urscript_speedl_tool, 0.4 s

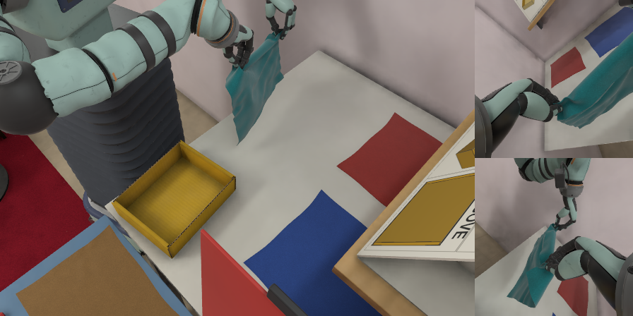R -5 518 608, 0 100 0, 69 0 72, 0, tips 15 40 102, 19 47 105, 6 44 104. L 91 554 762, 0 100 0, -92 0 40, 0, tips 17 -40 102, 18 -50 106, 6 -39 102. Base. Camera 780, -1 81 58, 100 1 0

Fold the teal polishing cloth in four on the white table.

speedl(in_tool([0.000, 0.000, 0.000, 0.00, 0.00, 0.00]), a=5) # right
rq_move(255) # right
set_thumb([0.000, 0.000, 0.000]) # right
set_index([0.000, 0.000, 0.000]) # right
set_middle([0.000, 0.000, 0.000]) # right
speedl(in_tool([-0.003, 0.004, -0.010, 0.00, 0.00, 0.00]), a=5) # left
rq_move(255) # left
set_thumb([0.000, 0.000, 0.000]) # left
set_index([0.000, 0.000, 0.000]) # left
set_middle([0.000, 0.000, 0.000]) # left
set_base([0.000, 0.000, 0.000])
